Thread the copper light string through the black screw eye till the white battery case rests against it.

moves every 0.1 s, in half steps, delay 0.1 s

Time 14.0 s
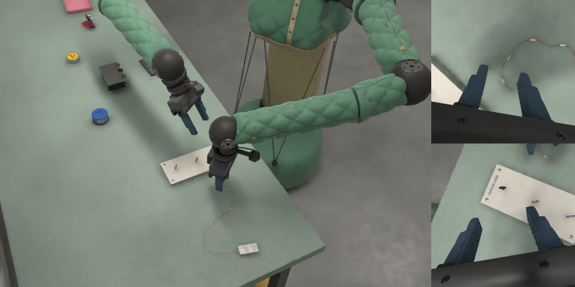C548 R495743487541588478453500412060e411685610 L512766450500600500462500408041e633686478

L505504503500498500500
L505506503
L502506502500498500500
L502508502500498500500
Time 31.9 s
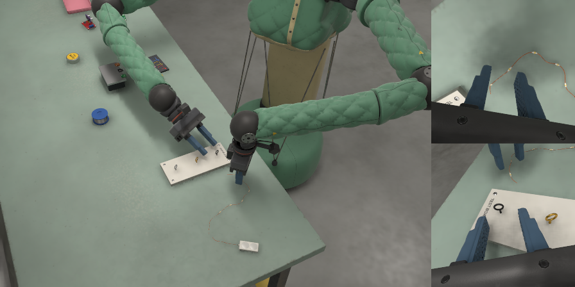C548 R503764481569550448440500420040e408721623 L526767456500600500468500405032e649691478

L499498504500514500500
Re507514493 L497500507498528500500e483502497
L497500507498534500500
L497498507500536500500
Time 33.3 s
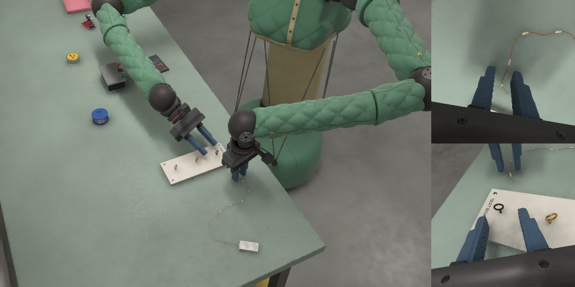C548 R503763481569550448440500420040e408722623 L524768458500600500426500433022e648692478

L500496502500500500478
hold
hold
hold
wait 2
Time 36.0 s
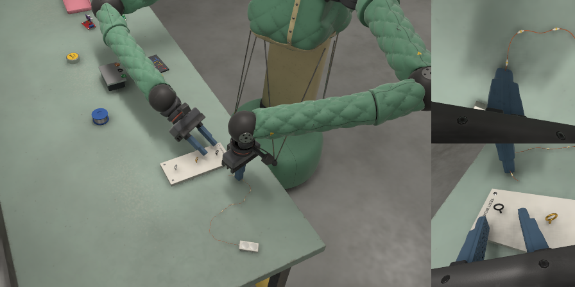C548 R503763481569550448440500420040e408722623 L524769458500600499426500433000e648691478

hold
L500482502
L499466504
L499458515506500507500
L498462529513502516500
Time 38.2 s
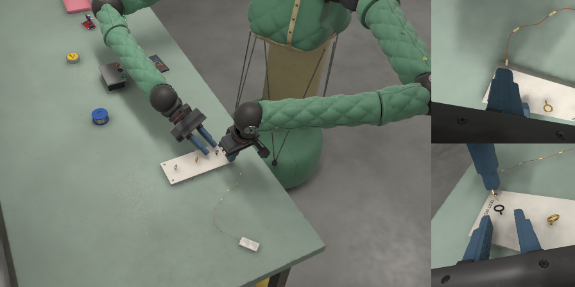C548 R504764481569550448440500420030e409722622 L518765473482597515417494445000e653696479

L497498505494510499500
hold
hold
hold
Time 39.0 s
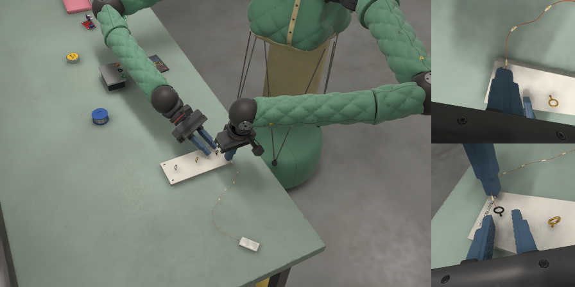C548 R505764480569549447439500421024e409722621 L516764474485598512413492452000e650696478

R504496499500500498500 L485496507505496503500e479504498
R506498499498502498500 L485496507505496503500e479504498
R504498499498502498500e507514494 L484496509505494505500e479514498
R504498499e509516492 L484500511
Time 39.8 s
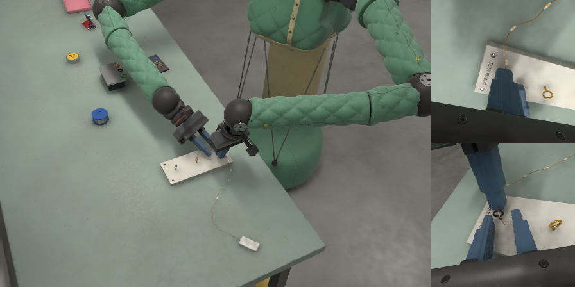C548 R506764479569548446438500421024e410724621 L511765476480597516415491447000e647697478

hold
R500496502500500498476
hold
hold
hold
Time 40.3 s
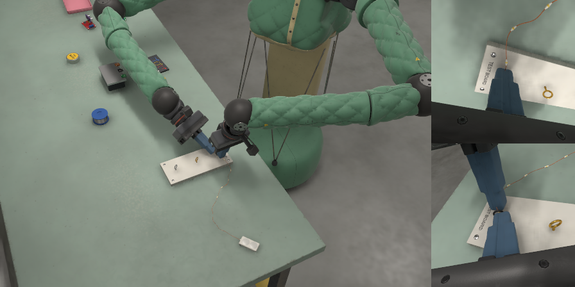C548 R506764479570547446438500421000e410724621 L511765476480597516415491447000e647697478

hold
hold
R502498502500500502500 L500496502500500500540
L500498502500498498540
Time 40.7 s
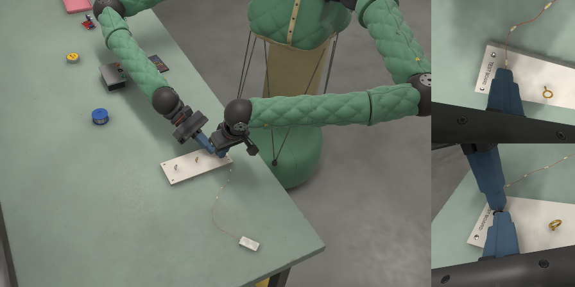C548 R506764479570547446438500421000e410724621 L511765476480597516415491447000e647697478

R502498502498500502500 L500498502500498498540
R501498504 L500496502500500500540
R492494510 L504488499
R481492516 L507480496
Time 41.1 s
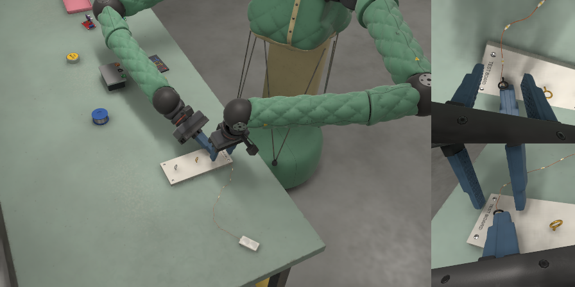C548 R506765480569548445438499421000e410724621 L511764476480597516416492447051e647696478

R474492524502500502500e493498516 L511472492
R471492526 L512472487498500498500
R467490529506500507500 L514478481497498496500
R462492534509500513500 L516486476497496495500
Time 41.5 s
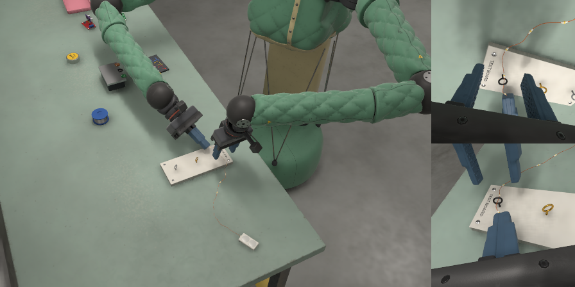C548 R500764484568549446438500421000e407722626 L513760474481597515416492447051e649695478

R457488539513500516500 L517490472494494493500
R452492544516502519500 L514494471494494493500
R450490547517502523500 L514498471494496493500
R450492547519500525500 L515498473494496493500
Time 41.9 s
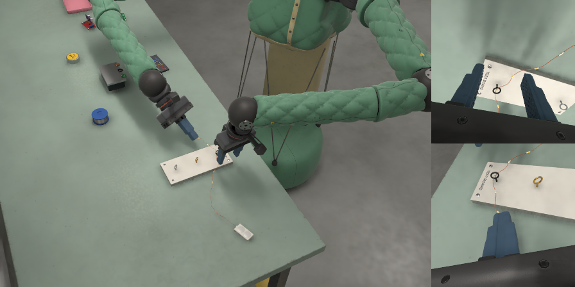C548 R490762493561562451437499422000e403712632 L516758467485598512418494444051e649693478

R448490547521500524500e492446510 L514498471494494491500e484492499
R448488547519500523500e494450509 L514498469494494491500e479490498
R448488547519500525500 L514498471494496493500
R446488548519500525500 L515498473494496493500
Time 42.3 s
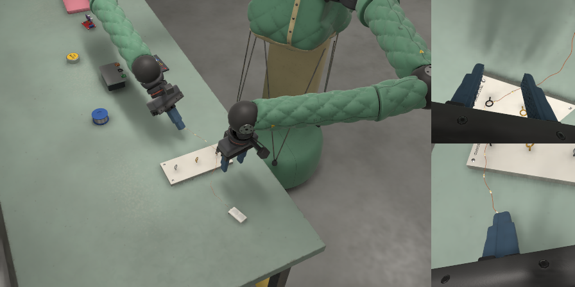C548 R478761503548578461437499422000e400699638 L519759461491599507419497441051e648690478

R450488547519500523500 L516498470493494493500
R452488544519500523500 L516498468492494491500
R459488539516500519500 L515496473494496491500
R466490531514500518500 L513496475494496493500
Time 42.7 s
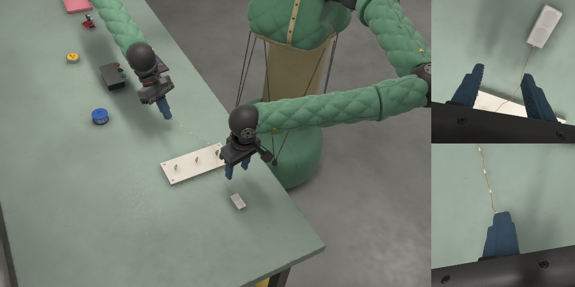C548 R468758512534589471437499422000e399691642 L522759454497600503422499438051e648689478

R473492526511502514500e503478493 L512496477495496495500
R483494518508502509500 L509496484497496496500
R492494510505500505500 L506498491e479498498
R499496504 Le485500499
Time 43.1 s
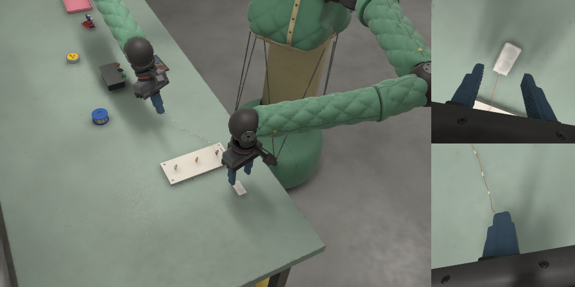C548 R462758517526594478437499423000e398686644 L524759450500600500423500436051e647688478

hold
hold
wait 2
R504496501
L502496502
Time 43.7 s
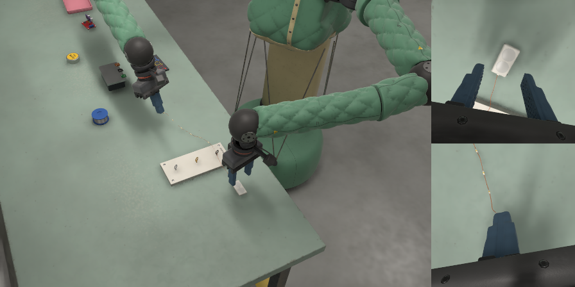C548 R462758517526594478437500422000e398685644 L524759449500600500423500436051e647687478

hold
hold
hold
L504512497500514500494
L505526493500528500500
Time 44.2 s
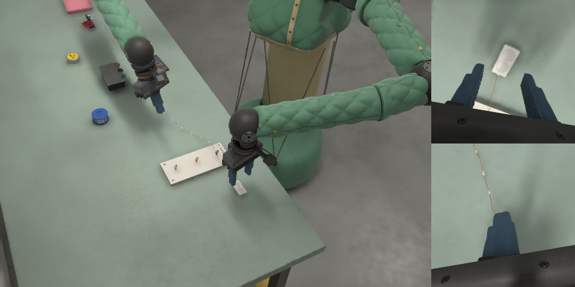C548 R462757517526594478437500422000e399685644 L524759449500600500423500437051e647687478

R502498500 L505536493500532500500
L503536493498528500500
L504534497498518500500
L502524502
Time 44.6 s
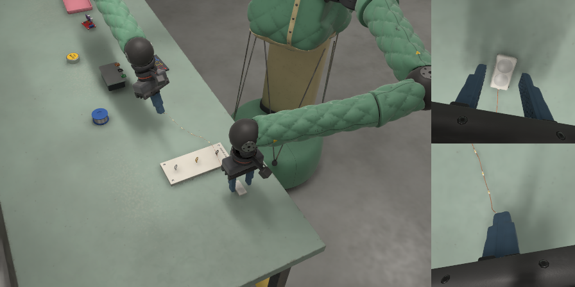C548 R462758517526594478437500422000e399685644 L525767447500600500411500454045e647691478

L502512502
hold
hold
hold
L502496502500500500477
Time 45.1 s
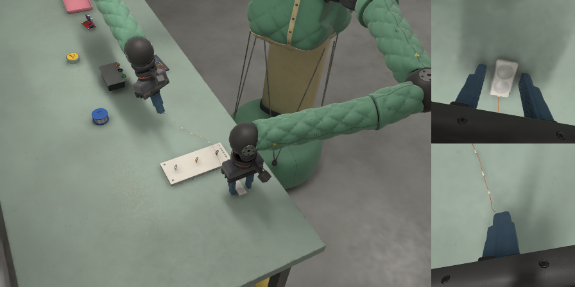C548 R462758517526594478437500422000e399685644 L525770447500600499410500456045e647693478

hold
hold
L500498502
hold
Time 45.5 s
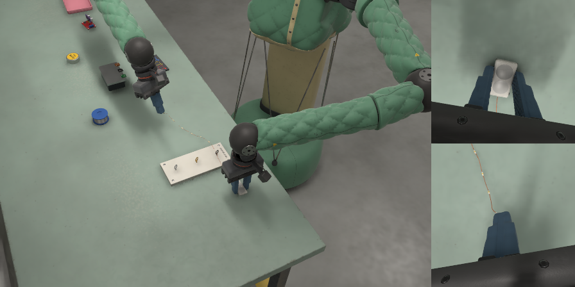C548 R462758517526594478437500422000e399685644 L525770447500600500410500456027e647693478

L500498502500500500494
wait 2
R497498507 L501484506e487498498
R490500510 L500472512500498502500e492492500
R481504518 L498468523500492502500e492490500
R474510524 L497476533502486502500
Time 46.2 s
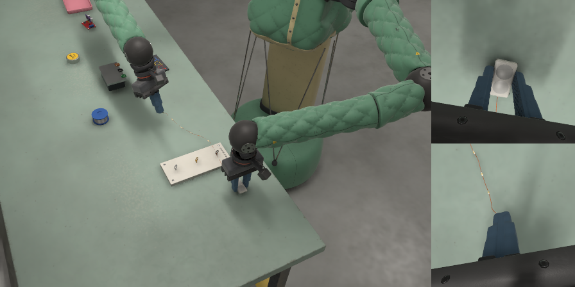C548 R461758517526594478437500422000e398685645 L525767449500600500411500455027e647691478

R469510529 L494486540505478503500
R465510530 L491492547505472505500
R465512530 L492498549507470505500
R467510529 L493498548507470503500
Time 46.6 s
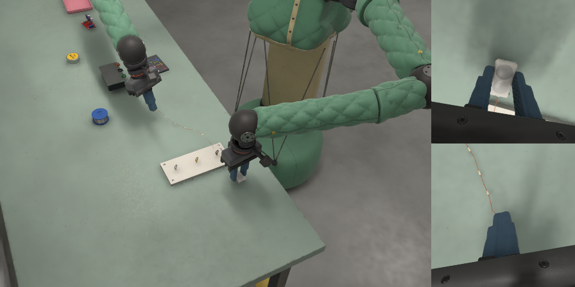C548 R454761523526594478437500422000e397687653 L523764457497600502419499442027e648690478

R467510529 L493500548507472503500
R471510526 L490498543505476505500
R473510526 L487498537505482505500e485510497
R476508523 L486500529503488504500e482508500
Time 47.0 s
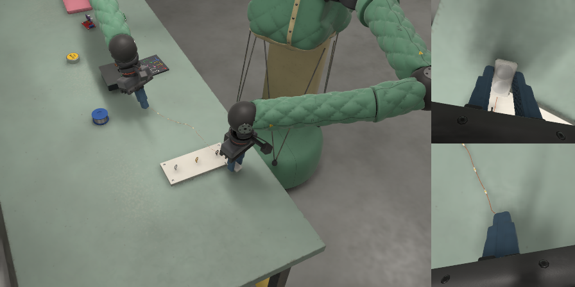C548 R447763529526594478437500422000e396689660 L521765467494600505433500426027e649692478

R479506518 L482502524503494504500e477510497
R479506518 L482502520503498504500e479512498
R483502516 L483500516503500504500e479510498
R487504515 L487502515503500504500
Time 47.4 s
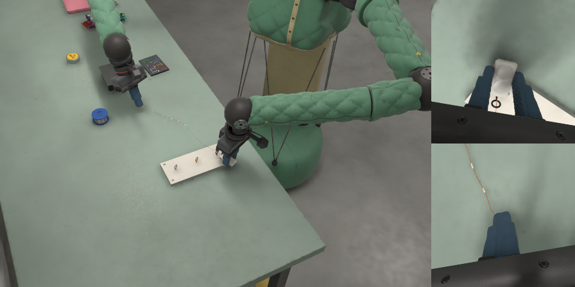C548 R441766533526594478437500422000e395691666 L517765472491599507437500422027e647692478

L492500510
R499498504
hold
hold
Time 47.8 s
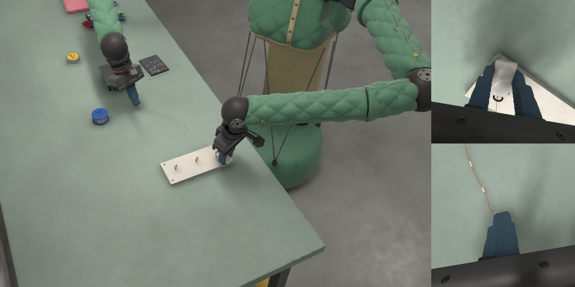C548 R439767535526594478437500422000e395691668 L514766474490599508437500422027e645693478

R502496500500500500540
R500496502
L501498504
R499496504 L499498504
R502496502 L502496502
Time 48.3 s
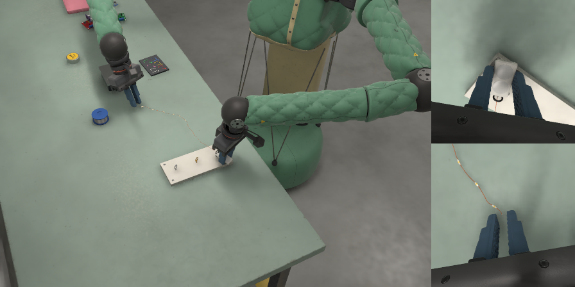C548 R439767535526594478437500422023e395691669 L514766474490599508437500422027e645693478

hold
hold
R502496500 L502498500
hold
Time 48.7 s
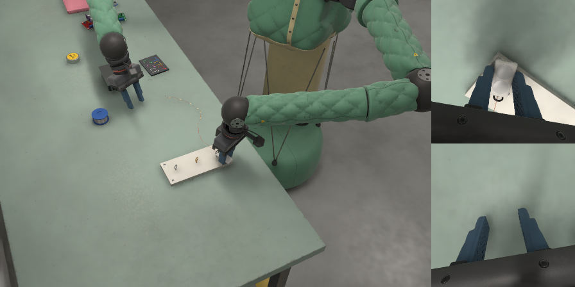C548 R439766535526594478437500422040e395691669 L514766474490599508437500422027e645693478

L502498502
hold
hold
hold
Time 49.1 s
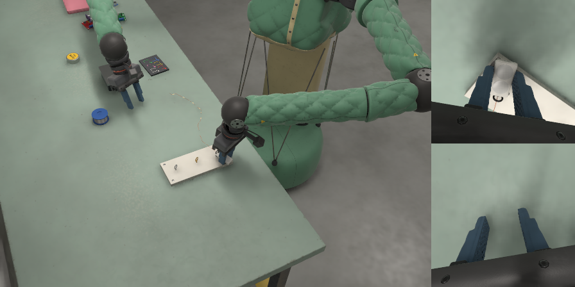C548 R439766535526594478437500422040e395691668 L514766474490599508437500422027e645693478

hold
hold
hold
hold
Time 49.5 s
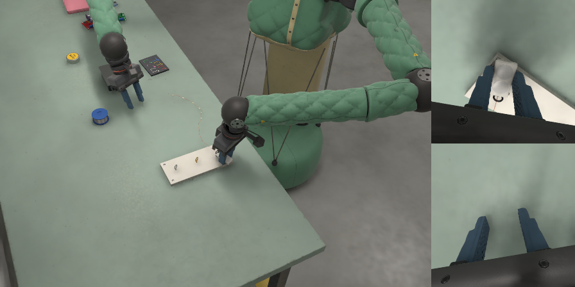C548 R439766535526594478437500422040e395691668 L514766474490599508437500422027e645693478

hold
hold
hold
hold
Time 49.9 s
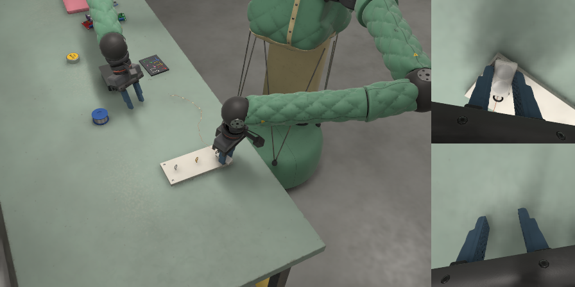C548 R439766535526594478437500422040e395691668 L514766474490599508437500422027e645693478

L500496502
hold
L499496504
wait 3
R502476502 L500496502500500502522
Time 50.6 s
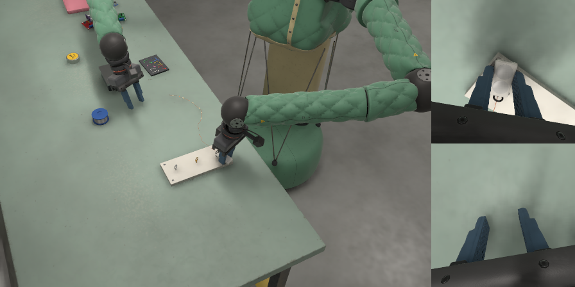C548 R439766535526594478437500422040e395691668 L514766474490599508437500422027e645693478

R502454502
R499434504
R495424507 L500494502
R490414510e501476504 L504478501
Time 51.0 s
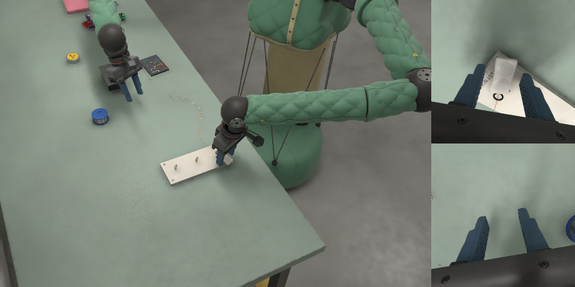C548 R438757536526594478437500423040e395689670 L514766474490599508437500422049e645693478

R488410511e501470506 L506456499
R488416513 L509436496
R488422513 L513426491
R492440510 L518424486e504474501
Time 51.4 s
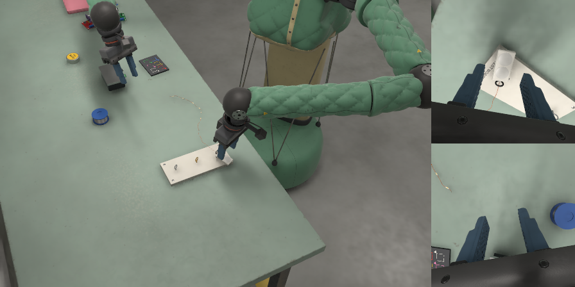C548 R435739538526594478437499422040e395683674 L515756473489599508437499422049e647690478

R495456505 L522428485e509468502
R498476502 L520442486
L514460491
L507478496
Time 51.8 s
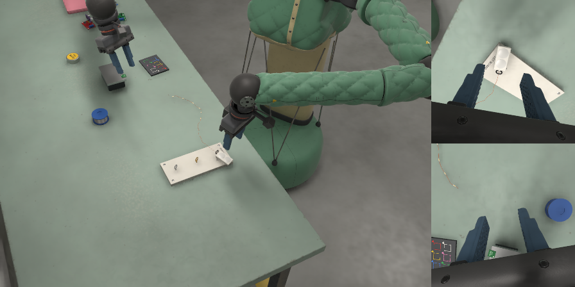C548 R434731539526594478437500422040e395681676 L519742471489599508437499422049e651683479

L504492499
hold
hold
hold
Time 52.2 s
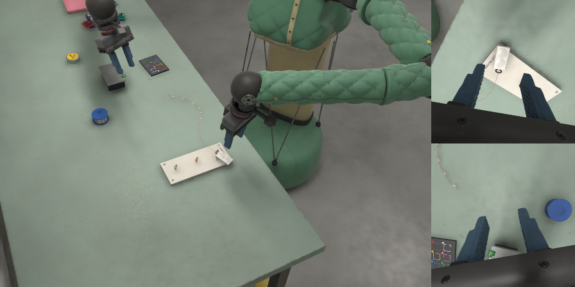C548 R434732539526594478437500422040e395680676 L519741470490599508437500422049e651682479

hold
hold
hold
hold
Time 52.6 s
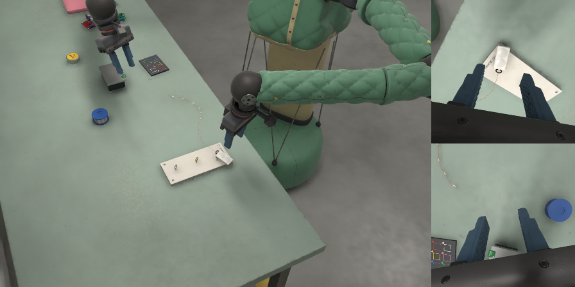C548 R434731539526594478437500422040e395680676 L519741470490599508437500422049e651682479

done
